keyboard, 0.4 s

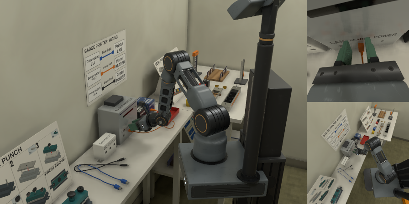R -107 900 1687, -83 43 35, 39 -1 92, 34. Base. Camera 978, 0 41 91, 100 0 0

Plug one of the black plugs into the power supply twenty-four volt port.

> d8 r24 s52 i6 q19 l2
